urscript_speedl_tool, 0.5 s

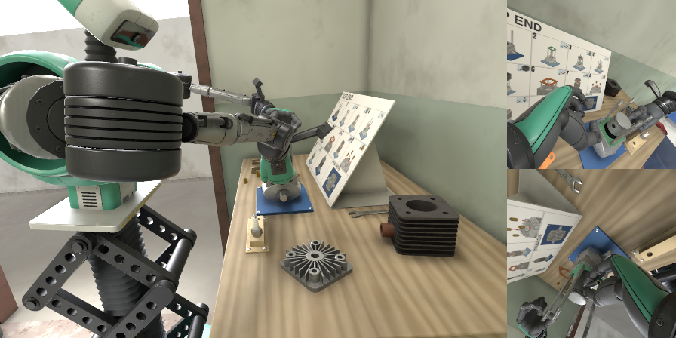R 53 217 732, 0 6 100, 9 99 -6, 4, tips 15 37 124, 24 54 126, 6 58 125, -10 42 60, -21 40 54. L 76 174 893, -16 47 -87, -98 1 18, 13, tips 17 -27 106, 17 -67 108, 6 -44 74, -10 -40 66, -22 -39 59. Base. Camera 347, -3 30 95, 100 9 0

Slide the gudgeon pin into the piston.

speedl(in_tool([0.000, 0.001, 0.006, 0.00, 0.00, 0.00]), a=5) # right
rq_move(248) # right
set_thumb([0.000, -0.002, 0.000]) # right
set_index([0.000, 0.000, 0.000]) # right
set_middle([0.000, 0.002, 0.002]) # right
set_ring([0.000, 0.000, 0.005]) # right
set_little([0.000, 0.000, 0.004]) # right
speedl(in_tool([0.000, 0.000, 0.000, 0.00, 0.00, 0.00]), a=5) # left
rq_move(220) # left
set_thumb([0.000, 0.000, 0.000]) # left
set_index([0.000, 0.000, 0.000]) # left
set_middle([0.000, 0.000, 0.000]) # left
set_ring([0.000, 0.000, 0.000]) # left
set_little([0.000, 0.000, 0.000]) # left
set_base([0.000, 0.000, 0.000])
